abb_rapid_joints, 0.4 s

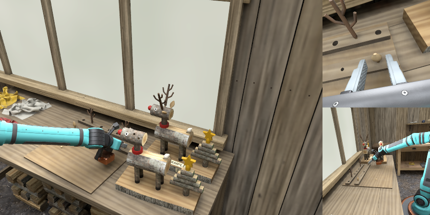R joints 28 -9 122 48 30 116, 649 -217 68, 77 2 -64, 2 -100 0, 37. Base. Camera -168 -979 930, 73 47 -50, 55 -84 1
MoveAbsJ [27.9,-9.4,122.2,48.4,30.0,116.1], vmax, fine, tool0;
g_MoveTo 37.2;
Set_base [0.0,0.0,0.0];

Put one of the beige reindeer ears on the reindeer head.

MoveAbsJ [26.8,-7.5,122.1,49.9,27.7,115.2], vmax, fine, tool0;
Set_base [0.0,0.1,0.0];
